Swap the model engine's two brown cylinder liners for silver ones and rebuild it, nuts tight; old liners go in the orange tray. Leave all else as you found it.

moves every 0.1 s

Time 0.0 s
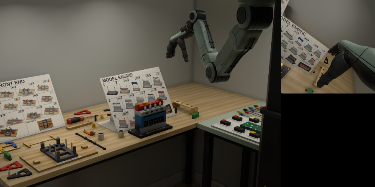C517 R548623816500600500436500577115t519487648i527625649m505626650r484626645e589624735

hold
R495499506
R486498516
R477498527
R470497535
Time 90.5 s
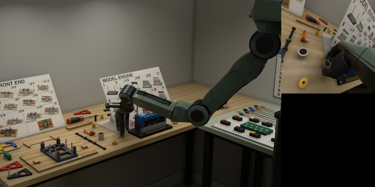C517 R472701741500600501482499598040t520526648i527586650m505585650r484586645e562656680

Rt500510500i500490500m500490500r500490500
Rt500510500i500490500m500490500r500490500
Rt500497500i500501500m500495500r500495500
Rt500502499i500497499m500500499r500495500
Rt501511497i500493498m500499499
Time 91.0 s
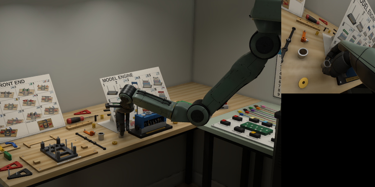C517 R472701741500600501482499598028t520530649i527579650m505576650r484574646e562656680

Rt501518496i500490498m500498499
Rt501510498i500494499m500498500
Rt501511498i499492498m500498499
Rt502512497i499490497m500497498
Rt502513497i499489497
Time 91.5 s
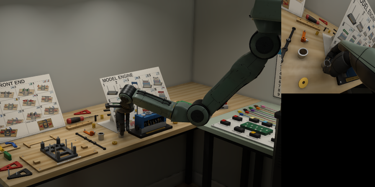C517 R472701741500600501482499598024t519534648i527579650m505576649r484572645e562656680

hold
hold
R500491500
R500481500
R500474503499498499500
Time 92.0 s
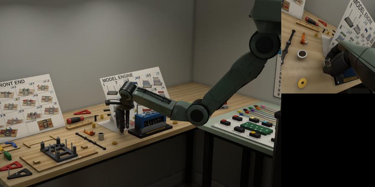C517 R472696741500600500482500598024t519534648i527579650m505576649r484572645e561655680

R502470506497494498500
R504462512495490498500
R506456517493486497500t502515496
R509453521493484497500t502517495i499488496m501497499
R512455525493485497500t503519494i499487496m501496499
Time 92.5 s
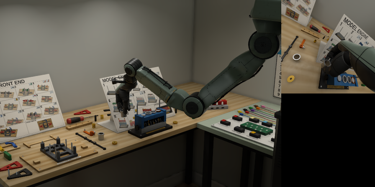C517 R475676748505600492463509592024t519534648i527579650m505576649r484572645e558650689

R517463527494488497500t503520494i500486496
R520472528496492498500t502519495
R523485525497494499500
R525496520498495499500
R526507509497494499500
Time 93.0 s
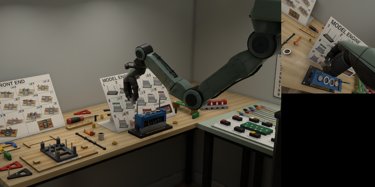C517 R488664761510598486448518583023t519535648i528579650m506576649r484572645e560645701

R525514498496492498500
R521517490496491498500
R516516488496491498500
R509510492t503512497i499488497m500497499
hold
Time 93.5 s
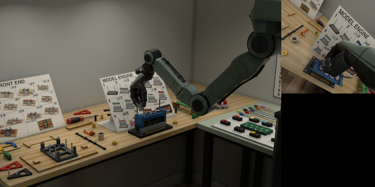C517 R497671757515597482438524575024t520535648i528579650m505576649r484572645e568651701

R500500499
hold
hold
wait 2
R502506501499500500500
R503512502499500501500
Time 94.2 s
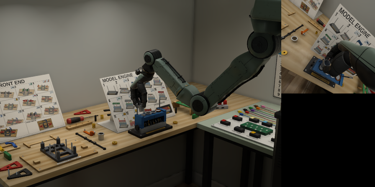C517 R498672757515597481438524574024t520534648i528579650m505576649r484572645e568652701

R502513501
R501509500
R502504498
R504501496
R505500495502500502500
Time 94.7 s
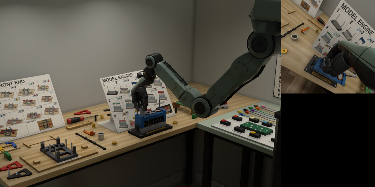C517 R499676756514597481438523575024t520534648i528579650m505576649r484572645e571654699

R505500494505500504500
R505500494508500506500
R504501495508500507500
R502502497505500505500t501514496
R500502500
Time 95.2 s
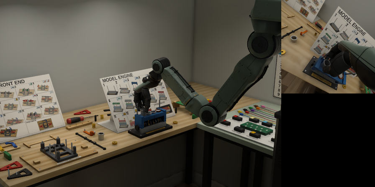C517 R501676754504600492436508576024t520534648i528579650m505576649r484572645e578661692

R498502503499500498500
R497502504497500497500
R497502503
R498501502500500500500t502512497m500498500
R500501500503500503500
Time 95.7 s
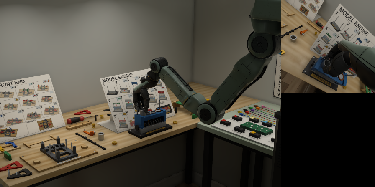C517 R499677756506599490436511576024t520534648i528579650m505576650r484572645e576660694

R502501497506500505500
R503502496507500506500t502515496m500498499
R504502496507500505500t502516496i499488496
R503502497504500503500t502517496i499487496m500497499
hold
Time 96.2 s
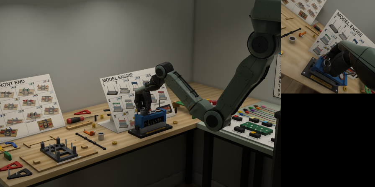C517 R501678754498600500436498577024t520534648i528579650m505576650r484572645e582665687

R500501500
hold
hold
hold
R500502500
R500504500
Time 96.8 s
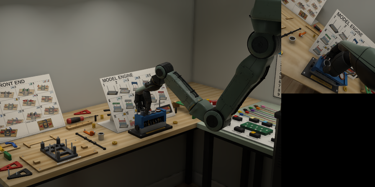C517 R501678754498600500436498577024t520534648i528579650m505576650r484572645e582665687

R500504500
hold
hold
hold
Rt501508498i499493498m500499499
Rt499500500i500499500m500499500
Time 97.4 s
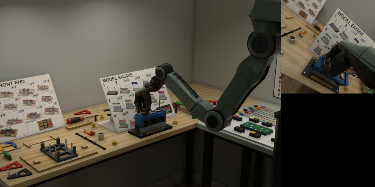C517 R501680754498600500436499577024t520534648i527579650m505576650r484572645e583665687

Rt500499500i500501500m500501500r500501500
Rm500501500
Rt501500500i500501500m500502500r500502500
Rt500499500i500501500r500502500
Rt500495500i500505500m500505500r500506500
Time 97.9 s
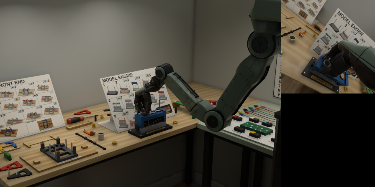C517 R501680754498600500436499577029t520531649i528581650m505578650r484574645e583665687

Rt500495500m500507500r500509500
Rt500497500i500503500r500510500
Ri500500499
hold
hold
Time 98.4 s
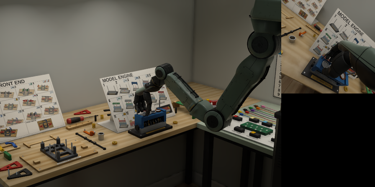C517 R501680754498600500436499577038t519527649i528585649m505585650r484585646e583665687

R500494500
R500484500
R500475500
R500470500
R500470500
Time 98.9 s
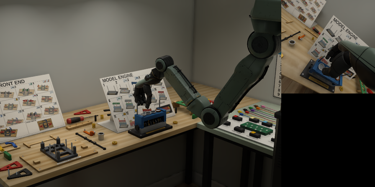C517 R501670754498600500436498577038t519528649i528585649m505585650r484585646e579663690

R500472500500500499500
R500480500
R500491500
hold
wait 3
Rt500499500i499502501m500499500
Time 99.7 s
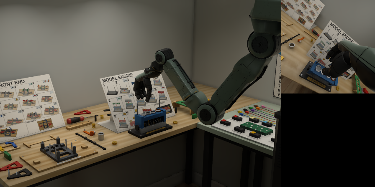C517 R501661754499600500436499577038t519528649i528585649m505585650r484585646e576660693

Rt500491502i498512503m501491496r500494497
Rt500476502i496526502m501477475r501474482
Rt500466499i494531499m502470453r502463457
Rt500469497i494527496m503480451r502473446
Rm501494471r502490456
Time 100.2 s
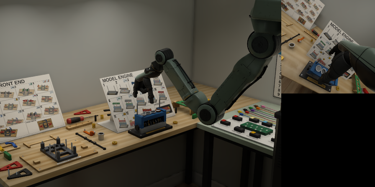C517 R501661754499600500436499577077t519491648i520622649m508553598r486547594e576660693

Rm500498489
Rm500499494r500501492
hold
R502501502502499498500t500508501i500497501
R506504505505498495500t500512501i500494501
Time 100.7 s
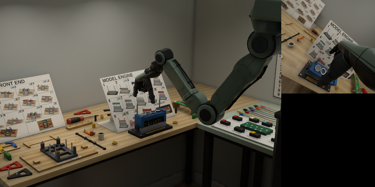C517 R501662755501600503435499576077t519491648i520623649m508552590r486548580e576660693

R510507508508498492500t500513501i500491501
R514509512511497490500t500511500i500490500
R515510513513496488500t500511500i500490500
R516511513513496487500t500510499i500490500
R516512513513496487500t500510494i499490499
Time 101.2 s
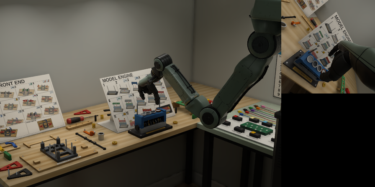C517 R510667763521595525430497571050t519510648i520606650m508552590r486548580e578662689

R516512513513496488500t501511486i500489493
R517512513514496487500t502510482i501489487
R517512514514496487500t501506488i502490484
R514511512512497489500t501505493i502492488
R511509509509497492500t501505498i501497494
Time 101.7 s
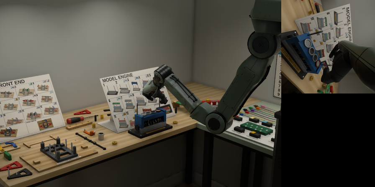C517 R520673771538580547424497565028t522523630i522589632m508552590r486548580e583667683

R507506506506498494500i501497498
Ri500497499
R501500500
Ri500499500
hold
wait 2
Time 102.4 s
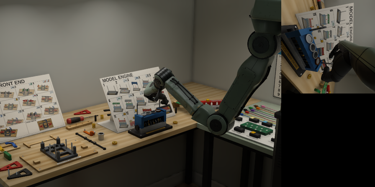C517 R521673772540576550424498564023t522527629i522586630m508552590r486548580e585668682

hold
R500510500
R499520501
R500521501
R500517500
